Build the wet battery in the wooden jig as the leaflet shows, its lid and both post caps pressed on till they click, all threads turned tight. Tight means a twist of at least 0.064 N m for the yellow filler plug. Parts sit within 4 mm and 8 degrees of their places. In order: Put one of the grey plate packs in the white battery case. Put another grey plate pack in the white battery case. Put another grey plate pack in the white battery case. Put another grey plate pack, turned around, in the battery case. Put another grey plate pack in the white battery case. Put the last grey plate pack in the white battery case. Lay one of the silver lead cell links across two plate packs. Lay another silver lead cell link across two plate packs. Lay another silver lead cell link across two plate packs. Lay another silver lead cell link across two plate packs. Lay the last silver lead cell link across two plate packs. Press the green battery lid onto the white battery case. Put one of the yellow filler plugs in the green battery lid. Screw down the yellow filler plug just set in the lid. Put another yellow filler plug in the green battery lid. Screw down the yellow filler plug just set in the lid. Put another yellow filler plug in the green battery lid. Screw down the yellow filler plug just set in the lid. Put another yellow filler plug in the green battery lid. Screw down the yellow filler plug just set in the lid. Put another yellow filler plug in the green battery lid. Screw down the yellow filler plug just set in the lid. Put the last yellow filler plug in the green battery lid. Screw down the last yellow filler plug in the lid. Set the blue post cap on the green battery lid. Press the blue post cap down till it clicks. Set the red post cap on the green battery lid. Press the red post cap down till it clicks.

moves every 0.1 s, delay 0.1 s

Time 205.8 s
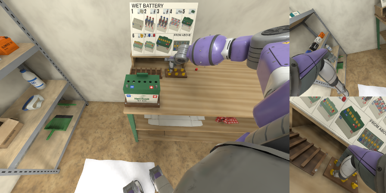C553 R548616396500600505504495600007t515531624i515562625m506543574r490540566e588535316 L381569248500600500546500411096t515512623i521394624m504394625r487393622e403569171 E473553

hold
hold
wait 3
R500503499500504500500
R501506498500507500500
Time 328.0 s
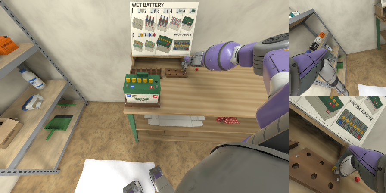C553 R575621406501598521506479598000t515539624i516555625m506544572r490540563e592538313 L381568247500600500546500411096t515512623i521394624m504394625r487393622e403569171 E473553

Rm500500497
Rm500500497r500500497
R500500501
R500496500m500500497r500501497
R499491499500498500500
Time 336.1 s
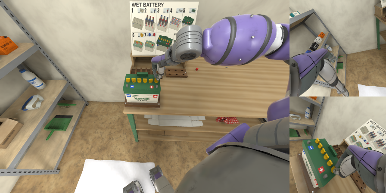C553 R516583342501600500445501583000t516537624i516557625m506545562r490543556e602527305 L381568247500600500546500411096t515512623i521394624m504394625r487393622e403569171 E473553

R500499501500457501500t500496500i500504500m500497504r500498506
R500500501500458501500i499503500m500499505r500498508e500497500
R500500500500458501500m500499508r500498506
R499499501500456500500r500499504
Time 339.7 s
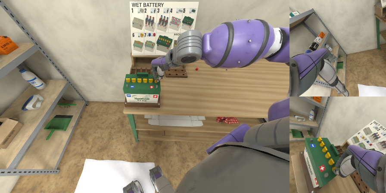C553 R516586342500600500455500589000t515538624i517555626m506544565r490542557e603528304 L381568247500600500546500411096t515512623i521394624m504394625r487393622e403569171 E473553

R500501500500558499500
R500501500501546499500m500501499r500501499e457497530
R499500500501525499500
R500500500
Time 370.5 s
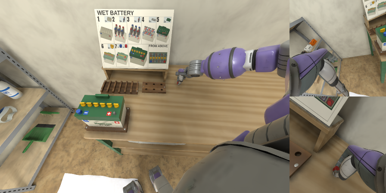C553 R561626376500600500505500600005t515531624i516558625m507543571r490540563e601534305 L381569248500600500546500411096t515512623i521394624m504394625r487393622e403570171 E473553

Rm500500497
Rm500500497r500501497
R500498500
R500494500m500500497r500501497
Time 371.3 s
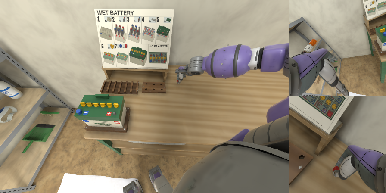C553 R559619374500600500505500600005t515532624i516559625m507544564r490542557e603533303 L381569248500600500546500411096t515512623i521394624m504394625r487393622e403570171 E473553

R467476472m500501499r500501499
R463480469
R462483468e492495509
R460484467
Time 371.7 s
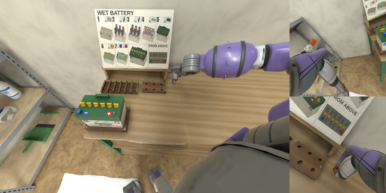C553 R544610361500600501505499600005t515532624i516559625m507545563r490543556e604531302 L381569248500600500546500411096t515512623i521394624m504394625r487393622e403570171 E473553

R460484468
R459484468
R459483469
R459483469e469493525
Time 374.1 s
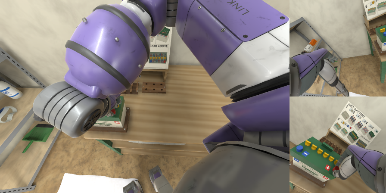C553 R470584297500600500506500600005t515532624i516559625m507545563r490543556e516508321 L381569248500600500546500411096t515512623i521394624m504394625r487393622e403570171 E473553

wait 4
R500501501
R500503501
R501505501
R501506501
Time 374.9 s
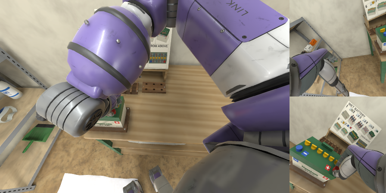C553 R470585297500600500506500600005t515532624i516559625m507545563r490543556e517508321 L381569248500600500546500411096t515512623i521394624m504394625r487393622e403570171 E473553

R500506501
R500506501
R500505500
R500503500
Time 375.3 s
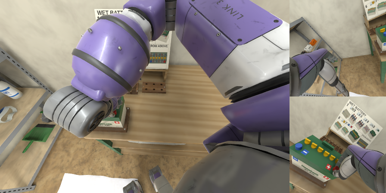C553 R470587298500600500506500600005t516532624i516558625m507545563r490543556e516510322 L381569248500600500546500411096t515512623i521394624m504394625r487393622e403570171 E473553

hold
hold
Rt502511497i502490497
Rt501505499i501496499
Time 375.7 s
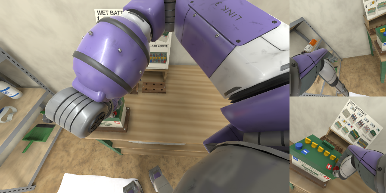C553 R470588298500600500506500600005t516532624i516558625m507545563r490543556e516511322 L381569248500600500546500411096t515512623i521394624m504394625r487393622e403570171 E473553

Rt500499500i500501500
hold
Rt500498500i500501500
Rt500498500i499502500
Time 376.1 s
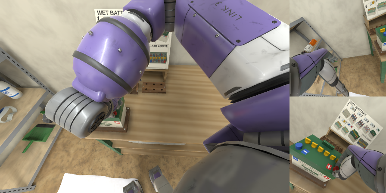C553 R470588298500600500506500600008t516530624i516560626m507545563r490543556e516510322 L381569248500600500546500411096t515512623i521394624m504394625r487393622e403570171 E473553

Rt500496500i499505500m500500501
Rt500495500i499507500m500498504r500498504
Rt500498500m499499507r500497506
Rm499500505r500498508
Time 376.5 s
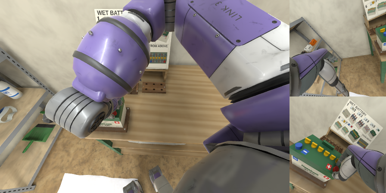C553 R470588298500600500506500600014t515525625i515566626m507543566r490542558e516510322 L381569248500600500546500411096t515512623i521394624m504394625r487393622e403570171 E473553

Rm500500503
R500495500m500500502r500500504
R500489499m500500502
R500488494m500500502
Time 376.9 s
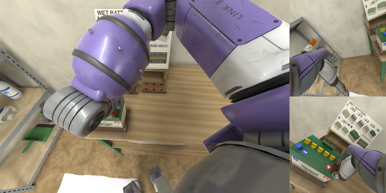C553 R470586298500600500505500600015t516526625i515568626m506543570r490540565e516510322 L381569248500600500546500411096t515512623i521394624m504394625r487393622e403570171 E473553

R501492487m500500502
R501497485m500500502
R501502488m500500502
R500503493m500500502
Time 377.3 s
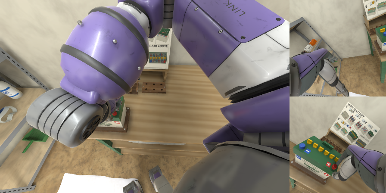C553 R471584293500600500505500600015t516526625i515568626m506543572r490540566e514508320 L381569248500600500546500411096t515512623i521394624m504394625r487393622e403570172 E473553

R500501497m500501502
hold
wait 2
R500503500
R500506500
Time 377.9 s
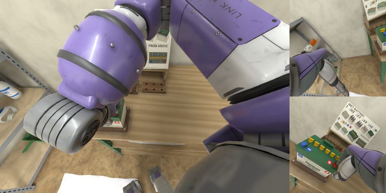C553 R471584292500600500505500600015t516526625i515568626m507544574r490540566e513509320 L381569248500600500546500411096t515512623i521394624m504394625r487393622e403570171 E473553

R500507500
R500509500
R500511500
R501513499i500501500
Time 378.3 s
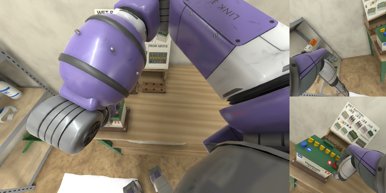C553 R470585292500600502506499600015t516526625i515567625m507544575r490540566e512510320 L381570248500600500546500411096t515512623i521394624m504394625r487393622e403570172 E473553

hold
Ri500503501
hold
hold
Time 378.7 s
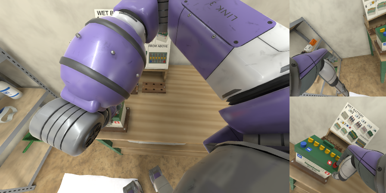C553 R471585292499600503506497600014t516526625i515566624m507544575r490540566e511510320 L381570248500600500546500411096t515512623i521394624m504394625r487393622e403570172 E473553

R500503500498500500500i500504502
R500503499497500499500
R500495499i500504502
R500483499
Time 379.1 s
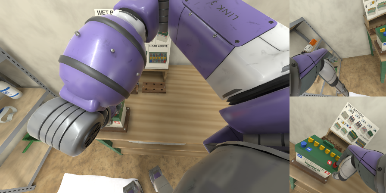C553 R471585292500600501506499600015t516526625i515568625m507544575r490540566e512510320 L381569248500600500546500411096t515512623i521394624m504394625r487393622e403570171 E473553

R500470500i500501500e511476498
R500464500i500498499e512463492
R500466500i500497499e512467492
R500471500e510478494
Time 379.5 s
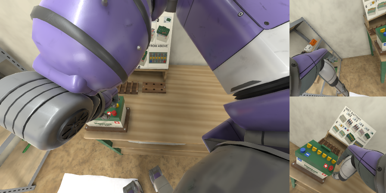C553 R471572292500600501506499600016t516526625i515569626m507544575r490540566e515501318 L381569248500600500546501411096t515512623i521394624m504394625r487393622e403570172 E473553

R500482500e508485497
R500490500e505488496
R500496500e502491496
Re500498499
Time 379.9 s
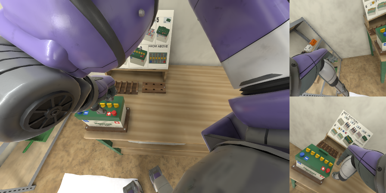C553 R471566292500600500506500600015t516526625i515568626m507544575r490540566e519493316 L381570248500600500546500411096t515512623i521394624m504394625r487393622e403570171 E473553

hold
hold
hold
hold
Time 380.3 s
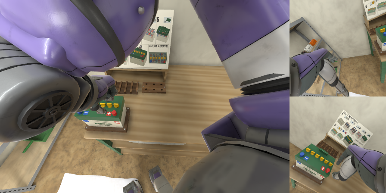C553 R471565292500600500506500600015t516526625i515568626m507544575r490540566e519492316 L381570248500600500546500411096t515512623i521394624m504394625r487393622e403570171 E473553

hold
hold
hold
hold
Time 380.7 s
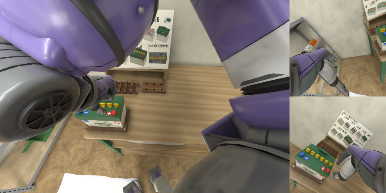C553 R471565292500600500506500600015t516526625i515568626m507544575r490540566e519492316 L381570248500600500546500411096t515512623i521394624m504394625r487393622e403570171 E473553

hold
hold
hold
hold
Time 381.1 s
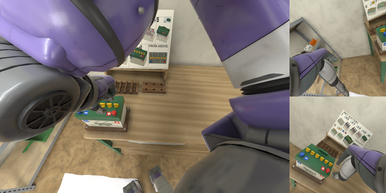C553 R471565292500600500506500600015t516526625i515568626m507544575r490540566e519492316 L381570248500600500546500411096t515512623i521394624m504394625r487393622e403570171 E473553

done
